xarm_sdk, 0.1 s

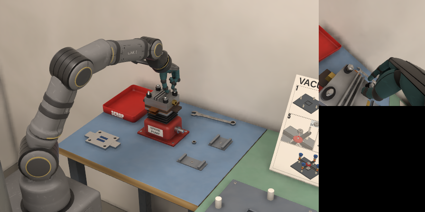R 569 -79 994, 0 0 -100, 100 -9 0, 9, tips 12 23 104, 13 54 105, 6 37 62. Camera -676 -939 1847, 69 50 -52, 57 -82 -4
arm.set_servo_cartesian([569.1, -78.8, 993.6, -180.0, -0.1, 84.9])
arm.set_gripper_position(100)
arm.move_thumb(12.2, 23.1, 104.3)
arm.move_index(13.0, 53.5, 104.7)
arm.move_middle(5.6, 36.8, 61.9)

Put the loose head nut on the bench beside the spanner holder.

arm.set_servo_cartesian([575.8, -92.4, 994.3, -180.0, -0.1, 73.9])
arm.set_gripper_position(108)
arm.move_thumb(12.3, 23.0, 104.3)
arm.move_index(13.0, 55.5, 104.7)
arm.move_middle(5.5, 36.7, 62.0)
